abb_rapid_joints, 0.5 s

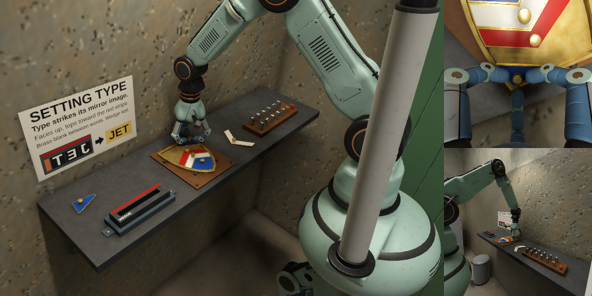R joints -5 35 102 -1 36 -21, 488 42 25, 0 0 -100, 89 45 0, 27, tips 0 -22 133, 17 10 133, -20 11 133. Torso joints 283. Base. Camera -118 738 691, 45 -66 -60, -79 -61 8
MoveAbsJ [-4.7,34.6,101.8,-1.0,36.4,-21.2], vmax, fine, tool0;
g_MoveTo 27.3;
Set_thumb [0.0,-21.7,132.6];
Set_index [17.3,10.1,132.5];
Set_middle [-20.4,11.1,132.9];
Set_torso [283.3];
Set_base [0.0,0.0,0.0];

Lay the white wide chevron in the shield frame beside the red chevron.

MoveAbsJ [3.6,23.9,114.0,0.3,35.2,-33.4], vmax, fine, tool0;
g_MoveTo 23.8;
Set_thumb [0.0,-20.6,132.5];
Set_index [17.5,10.5,132.5];
Set_middle [-17.4,10.1,132.9];
